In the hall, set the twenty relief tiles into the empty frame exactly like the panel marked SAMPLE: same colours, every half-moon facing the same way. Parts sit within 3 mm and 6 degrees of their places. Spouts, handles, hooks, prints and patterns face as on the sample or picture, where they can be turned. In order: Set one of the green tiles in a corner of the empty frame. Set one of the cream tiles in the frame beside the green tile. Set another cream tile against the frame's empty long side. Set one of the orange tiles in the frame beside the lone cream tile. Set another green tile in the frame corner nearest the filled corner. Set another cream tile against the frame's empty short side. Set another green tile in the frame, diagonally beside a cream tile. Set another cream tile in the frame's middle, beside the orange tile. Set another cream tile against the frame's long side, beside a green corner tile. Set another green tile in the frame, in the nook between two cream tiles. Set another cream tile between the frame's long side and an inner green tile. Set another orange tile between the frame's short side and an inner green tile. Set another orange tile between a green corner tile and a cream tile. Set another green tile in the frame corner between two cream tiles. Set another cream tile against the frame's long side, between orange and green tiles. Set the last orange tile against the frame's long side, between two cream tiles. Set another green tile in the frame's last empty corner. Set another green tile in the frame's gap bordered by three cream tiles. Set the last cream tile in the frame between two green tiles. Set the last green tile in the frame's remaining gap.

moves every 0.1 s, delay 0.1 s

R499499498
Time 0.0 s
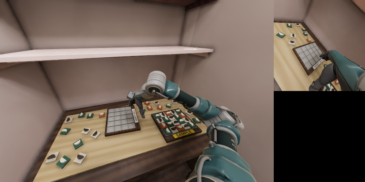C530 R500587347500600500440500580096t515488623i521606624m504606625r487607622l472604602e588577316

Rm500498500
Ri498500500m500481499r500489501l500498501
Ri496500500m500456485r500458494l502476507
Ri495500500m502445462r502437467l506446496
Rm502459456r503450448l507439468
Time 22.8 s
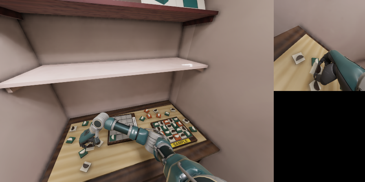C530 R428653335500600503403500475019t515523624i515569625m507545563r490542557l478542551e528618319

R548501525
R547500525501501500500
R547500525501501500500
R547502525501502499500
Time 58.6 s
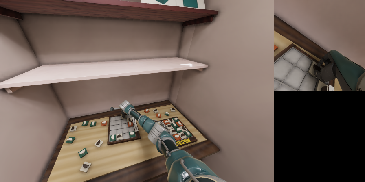C530 R470663410501600500479501598005t516532624i516560625m507545563r489543556l478542551e530611324

R500498499i500501500
R500496499t500499500i500501500
R500493498t500499500i500502500
R500488498500501500500t500497500i500503500
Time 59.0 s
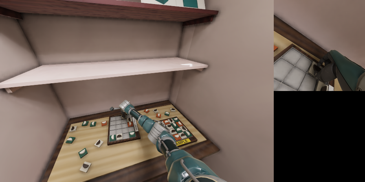C530 R470663410501600500479501598008t516530624i516562626m507545563r489543556l478542551e530611324

R503482496500506501500t500492500i500509500m500498503r500498504l500499503
R507478495500511501500t499488500i499513500m500498507r500499504
R513482491500513501500m499499509r500498507l501498506
R517488488500513500500r500500504l501499504
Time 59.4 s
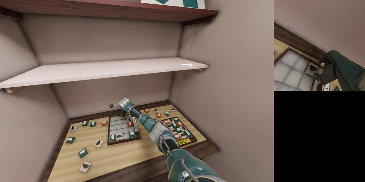C530 R472655409500600500489500599022t515521624i516573626m507543568r490542559l478541553e532610324

R517495487500508500500t500498500m500501504r500500503l500500503e517502497
R514498490500503500500r500500502l500500502
R507500493m500500502r500500502
R502499497
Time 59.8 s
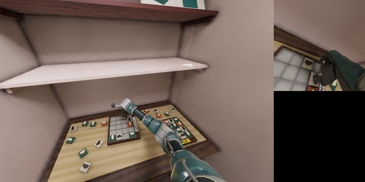C530 R479654405500600500499500600027t515517624i515576626m507544573r490541564l478540558e539612323

R499499498500500500500r500500501l501500501
Rr500499501
hold
R500499499r500499501l500500501 B500494502
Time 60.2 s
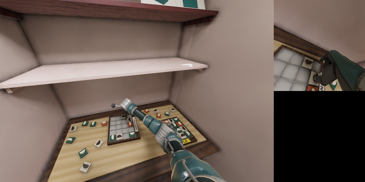C530 R479654405500600500499500600027t515517624i515576626m506543574r490541565l479540559e540612323

B501484506
B502472511
B503464514
B503458516
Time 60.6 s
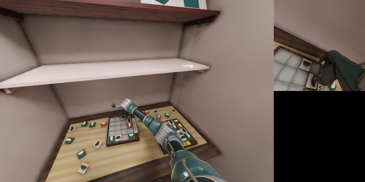C530 R479654406500600500499500600027t515517624i515576626m506543574r490540566l478539560e540612322

B503455516
B503456516
B503462514
B502470512
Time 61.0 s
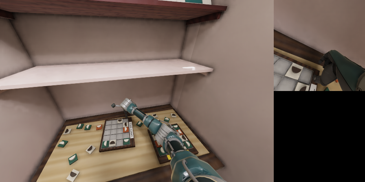C530 R479654405500600500499500600027t515517624i515576626m506543574r490540566l478539560e538612321

B501479508
B500490504
hold
hold
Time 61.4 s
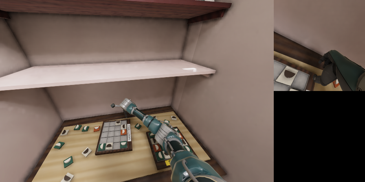C530 R478654405500600500499500600027t515517624i515576626m506543574r490540566l478539560e539612322

hold
hold
hold
hold
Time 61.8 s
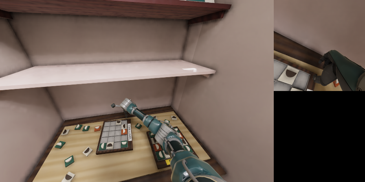C530 R479654405500600500499500600027t515517624i515576626m506543574r490540566l478539560e540612323

hold
hold
R505499495
R511499491500502500500
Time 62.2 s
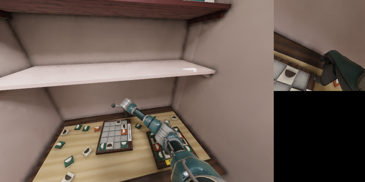C530 R479654405500600500499500600027t515517624i515576626m506543574r490540566l478539560e540612323

R520499486500509500500
R525500482500516500500
R528500480500519500500
R528500480500519500500
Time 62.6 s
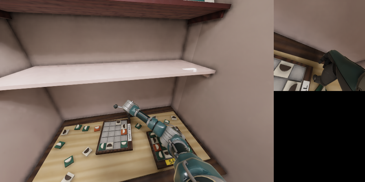C530 R487654400500600500515500599027t515517624i515576626m506543574r490540566l478539560e546614320

R528502480499519500500
R527506480499520500500
R525513482499520500500
R521518484500519499500
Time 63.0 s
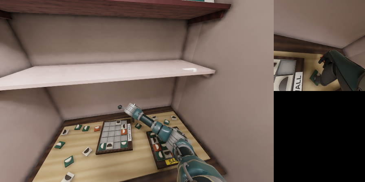C530 R499656392499600500542500591027t515517624i515576626m506543574r490540566l478539560e553617317

R512518490500515499500e499506495
R504514495500510499500
R501507498500505500500
R500502498500502500500
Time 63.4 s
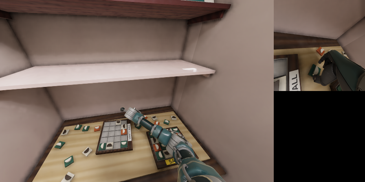C530 R504663389500600500559499581027t515517624i515576626m506543574r490540566l478539560e553620314

hold
hold
R500507499499499500500t500503500i500497500
R501513499t500505500i500494500
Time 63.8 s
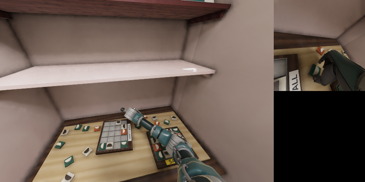C530 R504663389500600500559500580027t515517624i515576626m506543574r490540566l478539560e552621314

R501512498500499500500t500505500
R500505498t500505500i500494500
Rt500499500i500494500
Rt500501499i500497499
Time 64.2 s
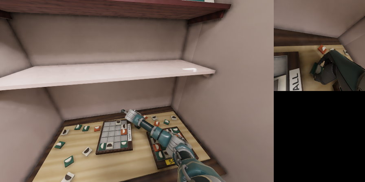C530 R504667389500600500558500581020t515522625i515570626m506543574r490540566l478539560e553622313

Rt501506499i501494498m500500498r500500499l501500499
Rt501511498i501492498m500500497r500500497l501500497
Rm500500497
Rm500500497r500500497l501500497
R500497499i501491498m500500497r500500497l501500498
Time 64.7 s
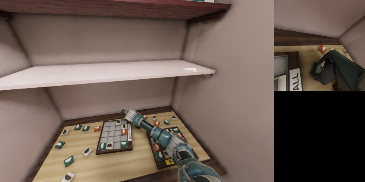C530 R504667388500600500558500581018t515523624i516569625m506543571r490540563l479540557e553622313

R500492499m500500497l501500498
R499486499500495500500m500500497r500500497l500500498
R498482498500489500500
R496482497500484500500m500500497r500501497l500500498
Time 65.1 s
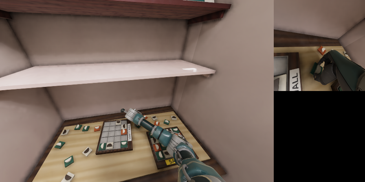C530 R504664388500600500554500584018t515523624i516569625m506543568r490540560l479540554e553621313

R492483497500481500500
R488485497500480500500m500500497r500501498l500501498
R485487496500480500500
R484489495500481499500
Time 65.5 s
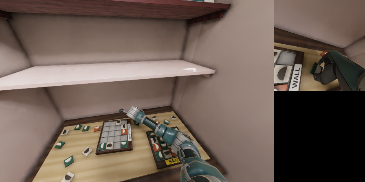C530 R500658388500600499530501595018t515523624i516569625m506543564r490541557l478540552e559618314

R483491495500481499500m500501499r500501499l500501499
R483493495501480500500
R483495495501480500500e506493503
R482497494500481500500m500501499r500502499
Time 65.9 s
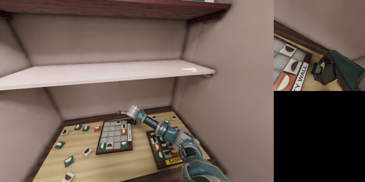C530 R493654386502600500502500600019t515523624i516569625m506544563r490542556l478541551e561616315

R481498495500481500500
R482498495500480500500
R482498495500480500500
R482499494500480500500
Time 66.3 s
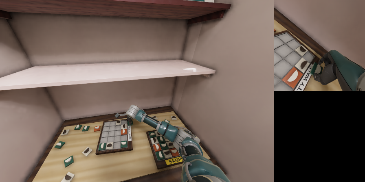C530 R486654385502600500473501596019t515523624i516569625m506545562r490543556l478541551e561614316

R482499494501481500500
R482498495501481500500
R482499495501481500500
R482499495500480500500
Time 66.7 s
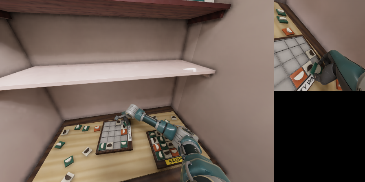C530 R478654383503600501447501585019t515523624i516569625m506545562r490543556l478541551e560612318

R482499495500480500500
R482499495501481500500
R482499494501481500500
R481498494501480500500
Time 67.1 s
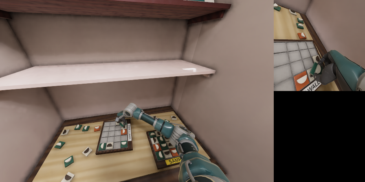C530 R470654381503600502425501567019t515523624i516569625m506545562r490543556l478541551e557611320

R482498495501480500500
R482499495501481499500
R482500495500481499500
R482500495500480500500
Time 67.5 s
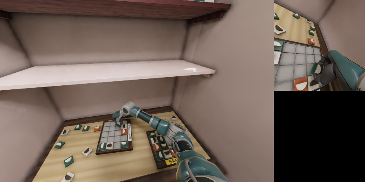C530 R463654380503600503409501542019t515523624i516569625m506545562r490543556l478541551e551610322

R482500495501480500500
R483501495501481500500
R482502495501481500500
R483504495501481500500
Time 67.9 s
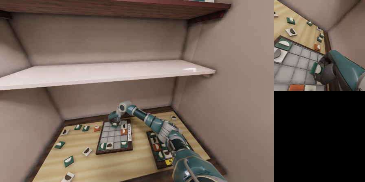C530 R455655378502600504401501515019t515523624i516569625m506545562r490543556l478541551e543609324

R484506495501482500500
R489509496501485500500
R495511497501489500500
R499509498501494500500
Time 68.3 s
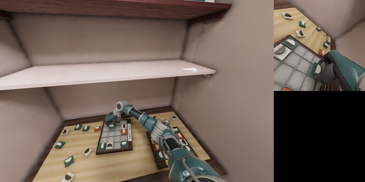C530 R450658377501600505400501491019t515523624i516569625m506545562r490543556l478541551e534609325

hold
hold
R500499499500500500500
hold
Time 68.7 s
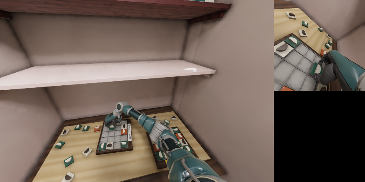C530 R450660377500600505401501487019t515523624i516569625m506545562r490543556l478541551e532609325

hold
R500501499500499500500
R499504500
R499505500
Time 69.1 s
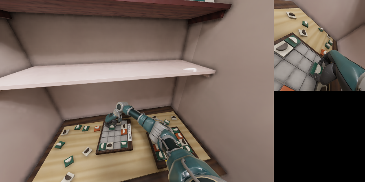C530 R450661377500600505401501487019t515523624i516569625m506545562r490543556l478541551e532609325

R500505499
R500504498
R500504498
R500502499
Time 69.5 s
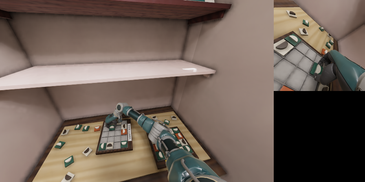C530 R449663377500600505401501486019t515523624i516569625m506545562r490543556l478541551e531610324

hold
hold
R501500498
R501499497
R500500498
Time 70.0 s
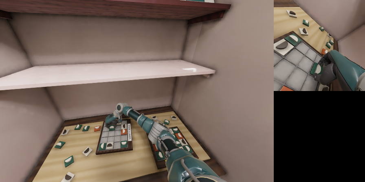C530 R449663377500600505401501486019t515523624i516569625m506545562r490543556l478541551e531610324

R500501499
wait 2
Rt500505499i500496499
R500499498t501500500i500499500
R500498498t500499500i500501500
R500497499t500498500i500502500
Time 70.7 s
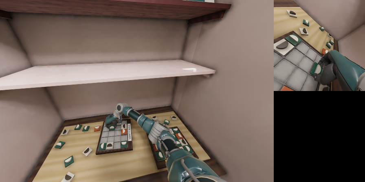C530 R450664377500600505401501486020t515522624i515569625m506545562r490543556l478541551e531610324

R500492499500499500500t500498500i500502500
R499486496500498500500t500497500i500503500
R493483484500493500500t500498500i500504500m500499502r500499502l500499501
R485485471500488499500m500498507r500498504l500499503
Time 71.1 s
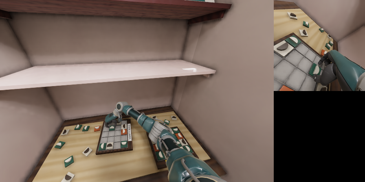C530 R449660376500600505401501484025t515519624i515572625m506545562r490543556l478541551e531609325

R477490459500483499500m500498507r500497505
R473495452499481500500m500499507r500499506l501499505
R473498448499480500500m500500505e485503497
R473499448499480500500m500501504r500500504l500500503
